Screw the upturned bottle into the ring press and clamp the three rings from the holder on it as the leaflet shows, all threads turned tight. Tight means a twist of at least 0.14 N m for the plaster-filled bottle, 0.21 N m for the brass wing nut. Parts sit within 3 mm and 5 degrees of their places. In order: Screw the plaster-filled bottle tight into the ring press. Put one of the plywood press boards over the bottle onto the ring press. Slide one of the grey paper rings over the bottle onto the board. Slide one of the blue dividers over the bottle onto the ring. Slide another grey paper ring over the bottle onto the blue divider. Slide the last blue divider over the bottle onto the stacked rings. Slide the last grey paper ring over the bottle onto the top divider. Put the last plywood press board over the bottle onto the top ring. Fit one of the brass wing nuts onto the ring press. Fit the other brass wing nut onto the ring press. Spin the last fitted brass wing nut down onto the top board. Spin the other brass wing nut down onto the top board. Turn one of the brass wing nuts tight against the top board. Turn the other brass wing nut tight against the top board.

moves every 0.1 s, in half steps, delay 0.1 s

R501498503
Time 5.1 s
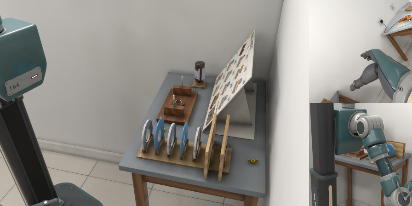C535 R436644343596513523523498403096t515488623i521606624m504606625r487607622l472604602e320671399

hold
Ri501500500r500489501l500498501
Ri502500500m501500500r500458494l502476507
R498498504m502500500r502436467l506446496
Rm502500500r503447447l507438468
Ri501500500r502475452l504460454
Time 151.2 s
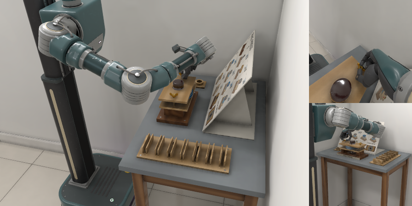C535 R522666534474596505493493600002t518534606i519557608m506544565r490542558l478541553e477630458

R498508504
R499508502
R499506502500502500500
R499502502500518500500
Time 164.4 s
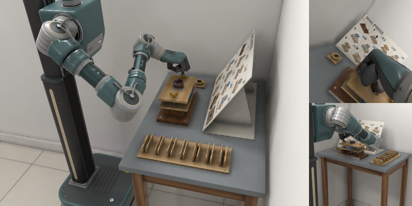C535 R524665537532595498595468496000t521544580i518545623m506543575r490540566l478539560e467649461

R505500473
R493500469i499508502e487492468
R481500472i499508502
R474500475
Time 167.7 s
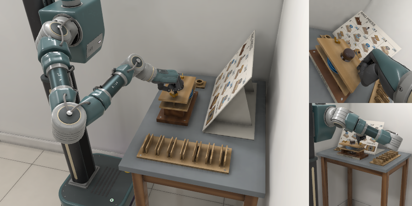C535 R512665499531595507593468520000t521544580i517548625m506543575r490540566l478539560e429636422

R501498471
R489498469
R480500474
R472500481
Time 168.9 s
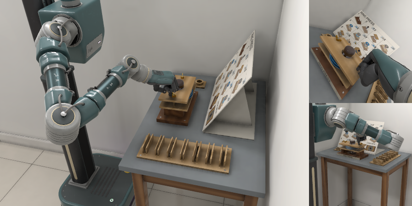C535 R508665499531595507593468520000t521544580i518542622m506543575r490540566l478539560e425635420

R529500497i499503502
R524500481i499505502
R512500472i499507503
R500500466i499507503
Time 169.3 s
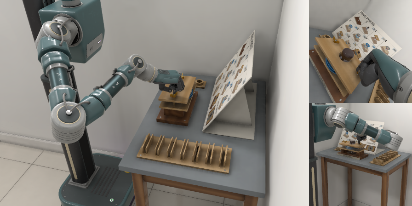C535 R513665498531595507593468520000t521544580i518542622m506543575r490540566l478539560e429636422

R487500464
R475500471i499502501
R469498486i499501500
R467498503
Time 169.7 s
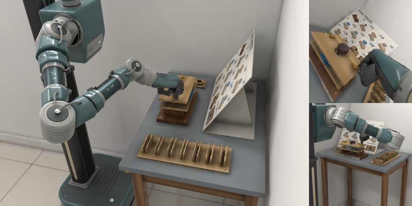C535 R511665492531595507593468520000t521544580i517551626m506543575r490540566l478539560e423632419

R473500517i500498499
R482500531
R494500537
R507500539e537514515
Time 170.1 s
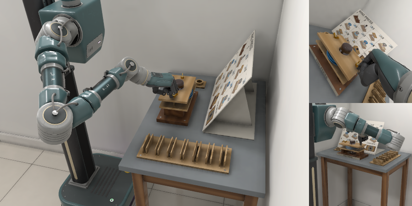C535 R506665495531595506593468520000t521544580i517548624m506543575r490540566l478539560e421633419

R518500534
R528498524i499503501
R532498508i499506502
R529498492
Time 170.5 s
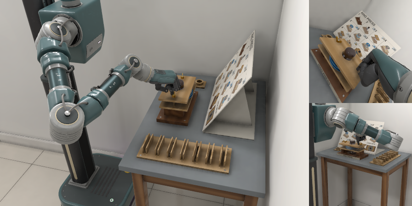C535 R510665500531595507593468520000t521543581i518543623m506543575r490540566l478539560e428636421

R518498478i499505501
R505498469i499505502
R493498465
R483500468i499505502
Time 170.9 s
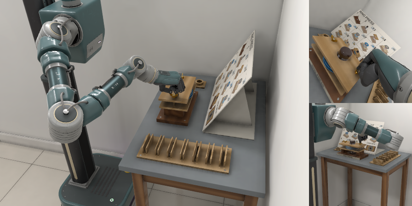C535 R513665496531595507593468520000t521544580i517547624m506543575r490540566l478539560e427634421

R473500479i499503501
R468500492
R470498509i500497499
R476500524i501495499
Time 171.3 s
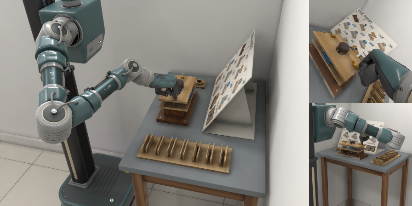C535 R508665492531595507593468520000t521544580i516555626m506543575r490540566l478539560e421632418

R487500534i501494498
R498500542i501494498
R512498547i501496499
R524498535i500501500
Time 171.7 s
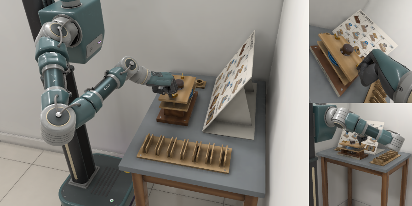C535 R507665496531595506593468519000t521544580i518545624m506543575r490540566l478539560e422634419

R530498516i500501500
R529500497
R524500483
R514500473i499504501e485478485
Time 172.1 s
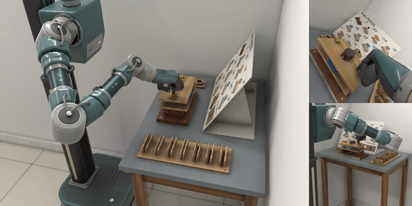C535 R512665499531595507593468520000t521543581i518543623m506543575r490540566l478539560e429637422

R501498467i499505502
R490498463i499505502
R478500468i499505502
R469500482i499503501
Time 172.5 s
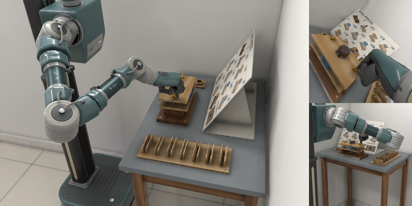C535 R512664494531595507593468520000t521544580i517550625m506543575r490540566l478539560e425633420

R468500501
R473500517i500498500
R483500529i500498499
R495498536i501495498
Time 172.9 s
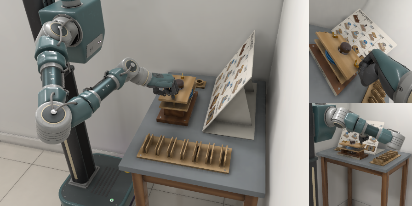C535 R507665493531595506593468520000t521544580i516553626m506543575r490540566l478539560e420632418

R506498541i501494498
R516500547i500497500
R526500532
R531500509
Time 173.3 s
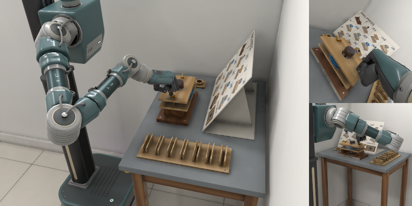C535 R508665499531595507593468520000t521544580i518544623m506543575r490540566l478539560e426636421

R525498495
R513498496i499503501
R498496504i499503501
R485490508i499504501
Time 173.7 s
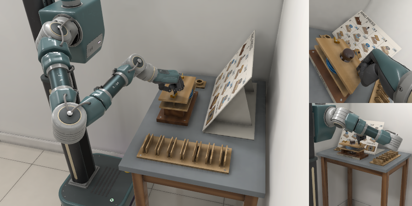C535 R512665499531595507593468520000t521544580i518544623m506543575r490540566l478539560e429636422

R479476505i499504501
R484456501i500502501e501472489
R494452499
R498470499
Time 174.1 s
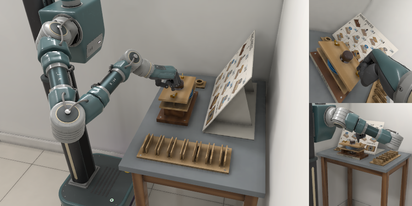C535 R510658500532595507593468520000t521544580i517547624m506543575r490540566l478539560e429634421

hold
hold
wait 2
Rt500501506i499507502
Rt498495525i497525504
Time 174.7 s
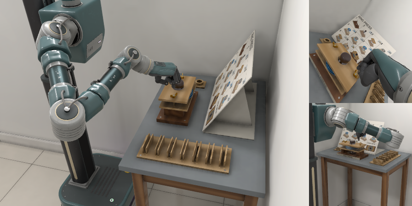C535 R510656499531595507593468520000t521544580i518548625m506543575r490540566l478539560e430632421

Rt495473542i497541503
Rt495449537i499548498
Rt496452520i500537496
Rt498467502i500521495l501500500
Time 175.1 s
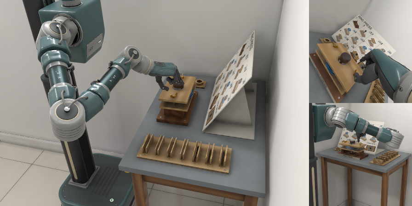C535 R510656499531595507593468520042t516511625i515592627m506543575r490540566l478539560e430632421

Rt499486497
Ri500503499
hold
hold
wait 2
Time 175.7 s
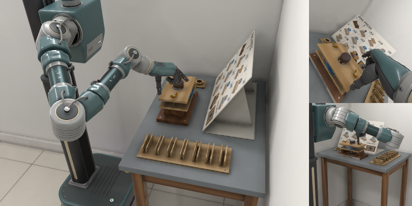C535 R510656499531595507593468520071t515488623i515606624m506543575r490540566l479539560e430632421

R499498502499496502500t500502501i500492502
R501498503499492502500t500508501i500486502
R501498503498484504500t500511501i500484498
R498500504495478504500t500514501i500488494
R499500502494472508500i500489487
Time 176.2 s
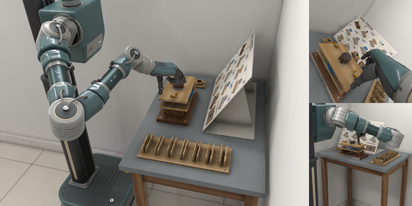C535 R510656499529595508592469525059t515493624i515592625m506543575r490540566l479539560e429631420

R499500502494470508500i501489485
R501498503494470508500t500501497i501489488
R500498504495472506500t500504493i501490494
R501498503495472506500t501510486i501491499
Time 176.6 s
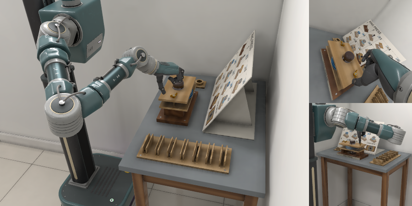C535 R509656499523597509586476544041t515504625i516577609m506543575r490540566l479539560e429625418

R499498502495472506500t501511483i502488500
R499498502494470508500t501510487i501495500
R499500502494470508500t501509494i501495500
R500498504496470507500t501510498i500497500
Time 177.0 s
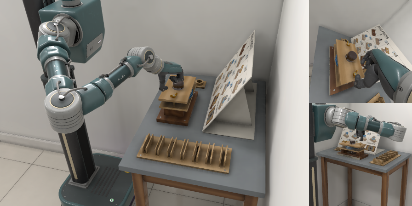C535 R509656499516598509577482561022t516516608i518565608m506543574r490540566l479539560e431621417

R500498504496472507500t501511500i500497500
R500498504495472506500t501509500
R498500504494470508500t499499499i500498499l500500499
R498500504494470508500t500499498i501496498m500501498r500500498l500501498
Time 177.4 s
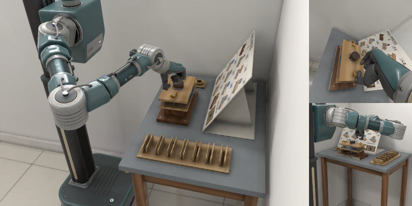C535 R509656500510599509564487576009t517528607i518562608m506543574r490540566l479539560e434619418

R500500504495470506500t500501500i499500500m500501500r499500500l500501500
R501502503495470504500t501503501i500501501r500500501
R502504501496470503500t500503501m500500501r500500501l500500501
R501506498499472502500t500500499i500499500e513498505
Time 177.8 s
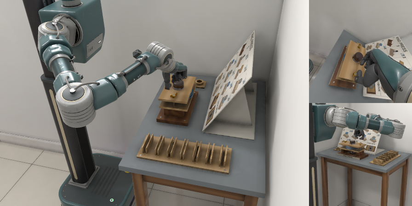C535 R509656500503600507547493588008t517529606i518562607m506544574r490540566l479540559e439619420

R501508498500470500500t500502500i500501500
R502508496500470500500
R503510499500470500500i500501500
R503510499500470500500
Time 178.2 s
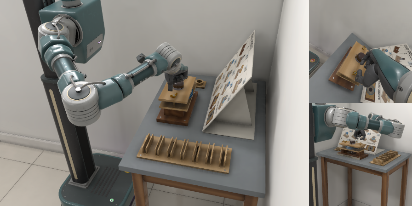C535 R510658499502600507528493596007t518531606i518562608m506544574r490540566l478539560e443619421

R501508498500470500500
R501508498498470499500
R501508498498470499500
R503508499500472500500
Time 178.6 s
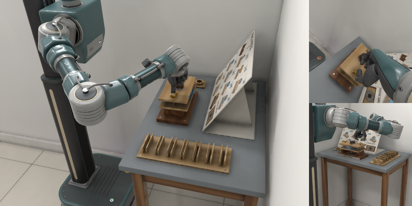C535 R510660498500600507507493599006t518532607i518563608m506544574r490540566l478539560e446621424

R503508499500474500500
R501506498500480500500
R500504500500486500500
R499500502500492500500
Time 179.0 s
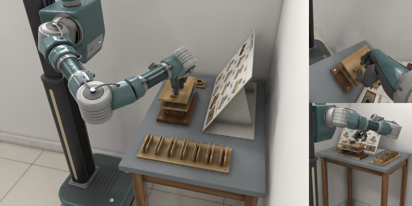C535 R511661498499600507489493599006t518532607i518563608m506544574r490540566l478539560e450622427

hold
hold
R499500502
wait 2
R499512502497510501500
R499526502497520501500
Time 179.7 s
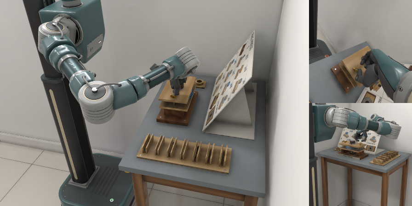C535 R511662497499600507486493599006t518532607i518563608m506544574r490540566l478539560e451623427

R497532501497522501500
R497526501498518499500
R499518502500514500500
R498510504500518500500e483496489
